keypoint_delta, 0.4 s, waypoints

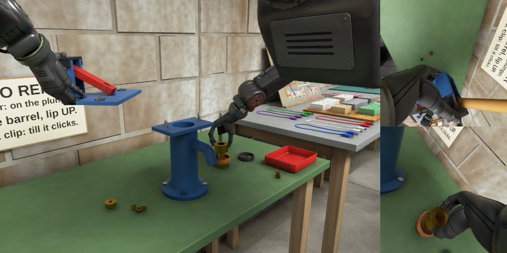R 101 329 952, 0 100 0, -88 0 48, 40, tips 13 12 105, 20 65 106, 5 63 105, -9 35 47, -18 35 43. L -280 65 665, 15 7 99, -9 -99 8, 81, tips 13 10 103, 19 -95 102, 4 -94 105, -10 -96 100, -24 -82 89. Base. Camera 414, -1 27 96, 100 2 0

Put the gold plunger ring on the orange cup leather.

R500510500487500508513500492t502519497i499490499m500491498r501499501l501499501 L499497499503504499507494500t503457500i498547504m500532500r501522505 B500500500
